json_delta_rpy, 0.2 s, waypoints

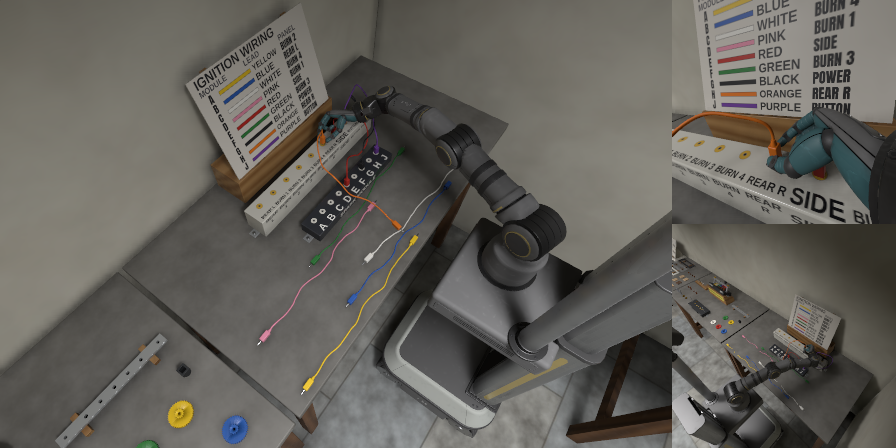R 689 -57 961, 5 81 -59, 100 0 9, 9, tips 13 24 104, 13 55 105, 5 37 61. Base. Camera 149 630 1873, 31 -43 -85, -81 -59 1

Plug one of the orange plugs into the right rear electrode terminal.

{"arm": {"position": {"x": -0.8, "y": 3.2, "z": 12.5}, "rotation": {"roll": 0.1, "pitch": 0.0, "yaw": 0.0}, "grip": 0.13, "thumb": {"thumb_x": -0.7, "thumb_y": -1.1, "thumb_z": -0.1}, "index": {"index_x": 0.0, "index_y": 1.0, "index_z": 0.0}, "middle": {"middle_x": 0.0, "middle_y": 0.0, "middle_z": 2.0}}}
